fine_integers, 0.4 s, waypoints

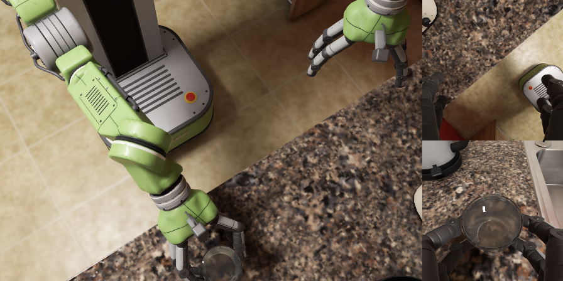R 744 -150 71, 76 6 -65, 8 -100 0, 59, tips 18 -38 146, 18 38 146, -18 33 147, -18 -33 146. L 603 222 172, 15 -8 -99, -67 -75 -4, 126, tips 18 74 147, 18 -74 147, -18 -74 147, -18 74 147. Camera 789 -192 855, -29 18 -94, 54 84 0
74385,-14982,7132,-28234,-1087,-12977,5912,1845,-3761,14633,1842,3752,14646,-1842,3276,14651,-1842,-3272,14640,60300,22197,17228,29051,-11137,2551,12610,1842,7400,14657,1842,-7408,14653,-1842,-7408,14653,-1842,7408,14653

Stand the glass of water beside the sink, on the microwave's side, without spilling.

74365,-15091,6875,-28164,-1225,-12962,4439,1844,-2790,14461,1842,2401,14470,-1842,1875,14351,-1842,-1895,14344,60218,22204,17291,29057,-11134,2550,12610,1842,7400,14657,1842,-7408,14653,-1842,-7408,14653,-1842,7408,14653
